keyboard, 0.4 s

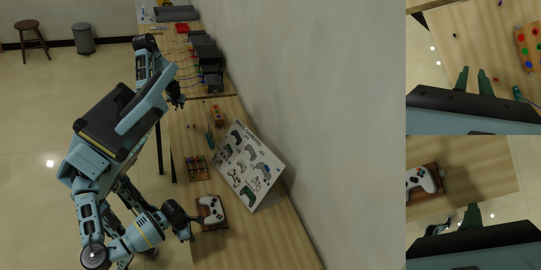R -18 1241 809, 35 93 4, 13 0 -99, 0. L -120 1239 1757, 16 92 37, 93 -2 -36, 23. Base. Camera 1364, 1 64 77, 100 -2 0

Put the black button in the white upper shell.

L> a22 f44 w66 q5
